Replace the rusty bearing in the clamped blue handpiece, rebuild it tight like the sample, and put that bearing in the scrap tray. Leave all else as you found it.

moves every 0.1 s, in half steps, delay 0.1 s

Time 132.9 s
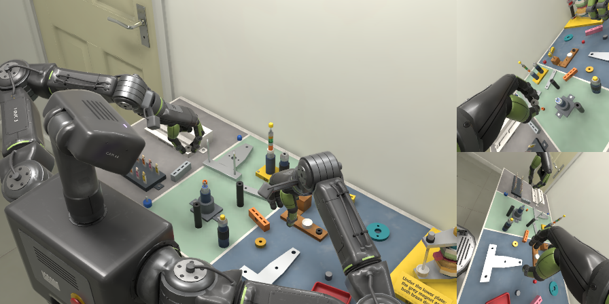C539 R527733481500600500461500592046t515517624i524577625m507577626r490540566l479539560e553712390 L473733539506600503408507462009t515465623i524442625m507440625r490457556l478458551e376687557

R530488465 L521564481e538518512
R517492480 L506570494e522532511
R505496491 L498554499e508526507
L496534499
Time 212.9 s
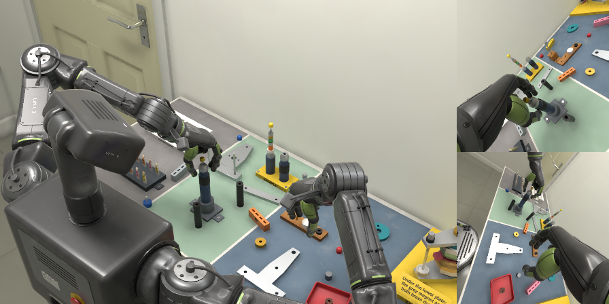C539 R533731474500600500461500592046t515517624i524577625m507577626r490540566l479539560e551710384 L477745537500600500418500443035t514477624i524428625m506427625r490461562l479460557e388679556

L499498497499414502500t501500500r500500502
L498498499500416500500t501498500i500501500m500501500l500500501e585474476
L500498500500416500500t500494500i500505500m500505500r500500501
L497500501499418502500m500505500
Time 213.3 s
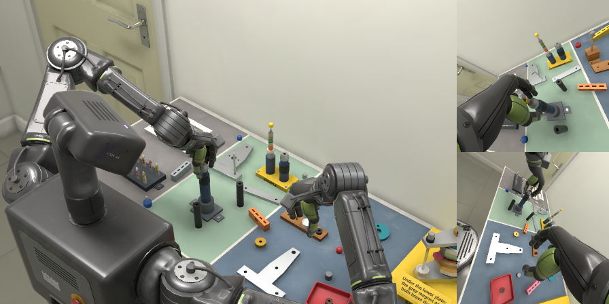C539 R533731474500600500461500592046t515517624i524577625m507577626r490540566l479539560e551711385 L478744537500600500467500405033t515477625i524429625m506429625r490460566l478461559e406673552

L497500501499432502500t500494500i500505500m500505500
L497498501500452500500t500495500i500505500m500505500e536496484
L496498501500470500500t500499500i500505500m500505500
L496498501500484500500i500505500m500505500
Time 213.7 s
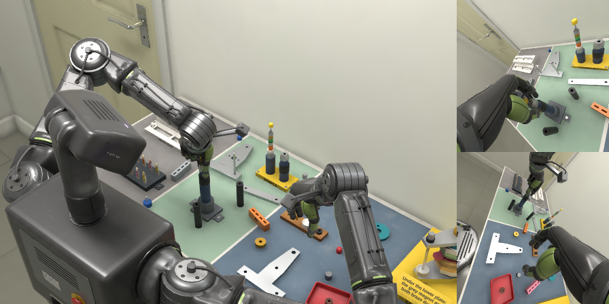C539 R533732474500600500461500592046t515517624i524577625m507577626r490540566l479539560e551711385 L478745537500600500517500401021t515471625i524435625m506435625r490460566l478461560e419672547

L498498499500500500500i500505500m500506500
L498498499500516500500i500505500m500500499
L498498499498538499500i500506500
L497498497498558499500t501489497i499503499m500505498r500500499l500500499
